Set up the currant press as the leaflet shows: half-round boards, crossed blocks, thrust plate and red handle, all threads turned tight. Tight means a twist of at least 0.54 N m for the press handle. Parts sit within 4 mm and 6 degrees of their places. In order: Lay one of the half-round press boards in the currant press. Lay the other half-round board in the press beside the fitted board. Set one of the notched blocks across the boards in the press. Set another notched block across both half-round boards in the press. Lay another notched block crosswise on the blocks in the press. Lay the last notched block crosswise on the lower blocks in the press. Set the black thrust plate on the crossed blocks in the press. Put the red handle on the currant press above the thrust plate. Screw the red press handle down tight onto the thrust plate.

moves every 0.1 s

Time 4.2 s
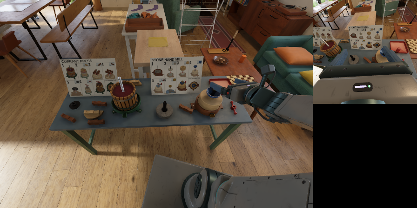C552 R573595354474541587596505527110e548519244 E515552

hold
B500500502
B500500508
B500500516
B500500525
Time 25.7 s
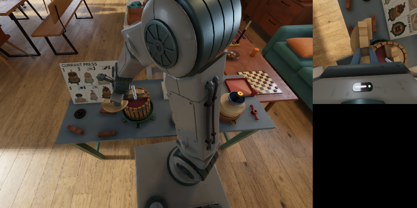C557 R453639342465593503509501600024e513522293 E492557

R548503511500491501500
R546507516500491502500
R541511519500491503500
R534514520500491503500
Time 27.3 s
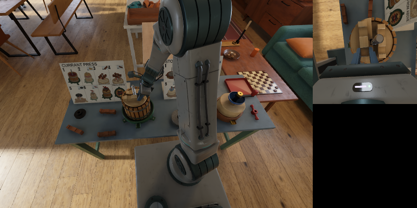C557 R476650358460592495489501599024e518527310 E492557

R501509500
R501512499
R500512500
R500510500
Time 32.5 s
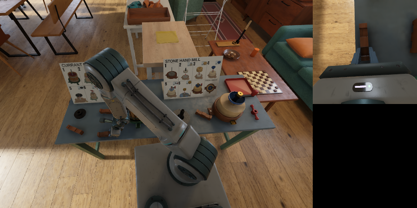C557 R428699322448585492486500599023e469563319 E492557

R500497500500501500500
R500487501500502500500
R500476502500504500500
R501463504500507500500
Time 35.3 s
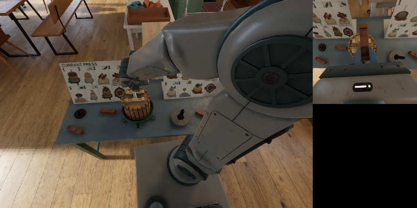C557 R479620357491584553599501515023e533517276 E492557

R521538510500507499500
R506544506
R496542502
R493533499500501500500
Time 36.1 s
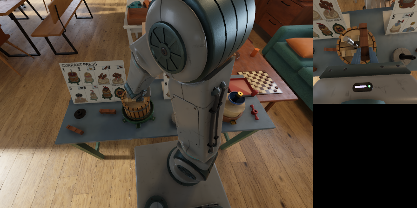C557 R480643359495585553600500510023e515521290 E492557

hold
R496503500499499500500
R493506501
R493507501
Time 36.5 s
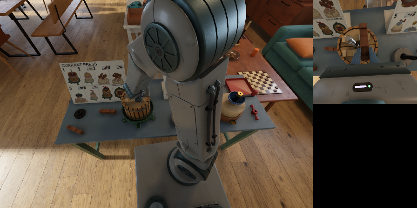C557 R478645359494585552599500511023e513522291 E492557

R496507500500500501500
R498506500
R500507500
R500508500
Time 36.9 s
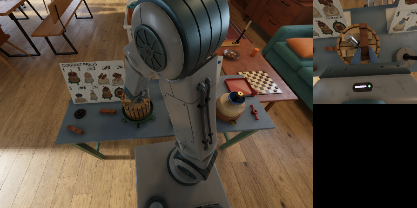C557 R477648359494585552599501511023e510523293 E492557

R500507500
R500506500
R500506500
hold
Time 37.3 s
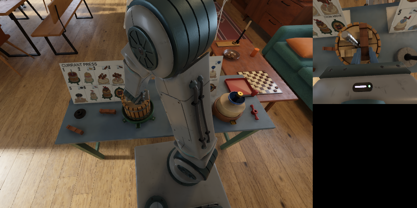C557 R477651359494585552599501511023e508524295 E492557

hold
hold
R500501500499500500510
R500500500
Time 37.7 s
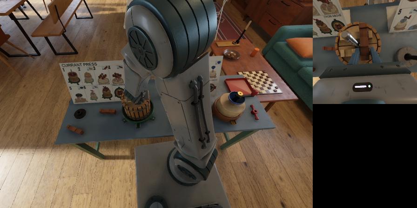C557 R477651359494586551599501511033e508524295 E492557

R500499500
R501497499
R501494499
R500490498
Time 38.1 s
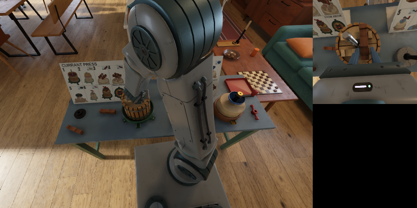C557 R477649359494586551599501511033e509524294 E492557

R500482496
R502476494500501500500
R509475495501506500500
R516477498501511500500
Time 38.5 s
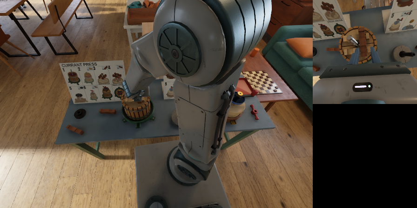C557 R480639357497585553600501505033e517520288 E492557

R524481500500514500500
R533484502501517500500
R538487504502518499500
R539490506502518499519
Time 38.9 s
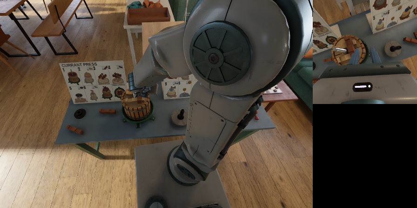C557 R494632358510584553598501480033e526518283 E492557

R541494507502519499500
R543496507502519499500
R544499507503518498500
R546502508503518498500
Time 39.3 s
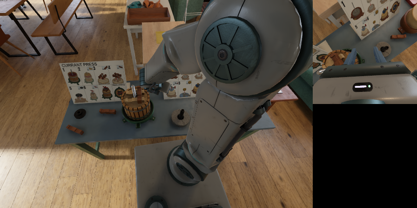C557 R513631362526582551589501454052e529518282 E492557

R548506509504518497500
R550510509504518497500
R550514509504517497500
R549517510504517496500e480507528
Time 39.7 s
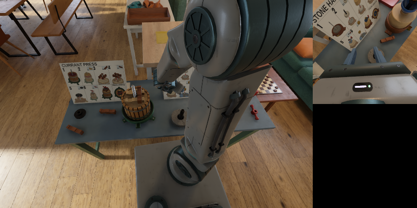C557 R534637366542578546573501432052e526519289 E492557

R547520509503518496500
R544522508503518496500
R542523507502518496500
R538524506502518497500
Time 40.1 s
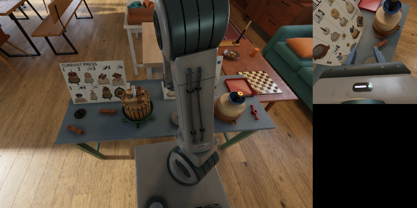C557 R553646370558574535552500414052e515525305 E492557

R532524504502518498500
R527523502501518498500
R523522501500518499500
R519522500500518500500
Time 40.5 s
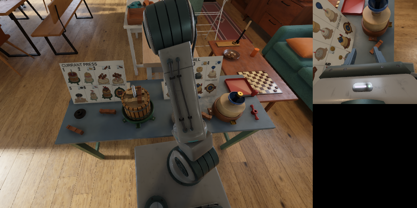C557 R565657371567572518526500403052e510535322 E492557

R515521499500518501500
R512520498500518501500
R510520497500518501500
R509521496500518502500
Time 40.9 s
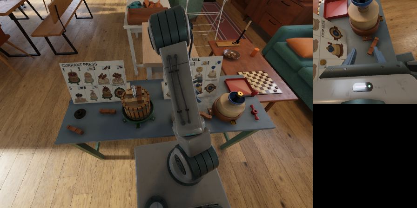C557 R570666370568573499499500400052e511544334 E492557

R508521496500518502500
R506522495500518502500
R505523494500518503500
R506525494501517503500
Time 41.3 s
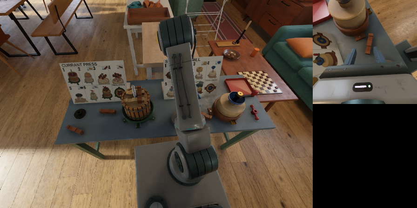C557 R573676368563575481471500404052e517552343 E492557

R507527493501516502500
R506528493501515502500
R506525494501512501500
R506520495500508501500
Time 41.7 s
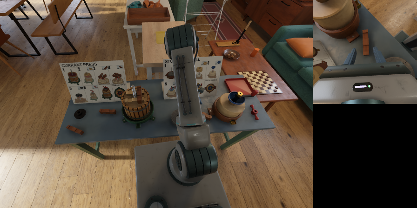C557 R575687366557577470453500412052e522561352 E492557

R503511496
R501504498
R500500500
hold
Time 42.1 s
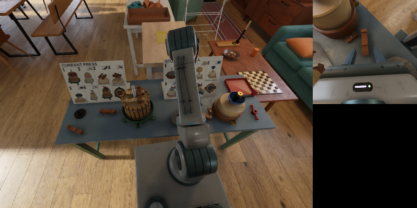C557 R576689365556577469451500413052e524564353 E492557

hold
hold
R504508497
R508517494
R509520494
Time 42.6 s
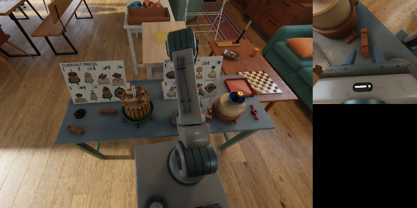C557 R578692364556577469451500413052e524567355 E492557

R507519496
R504516498501500500500
R503512499
R501507499
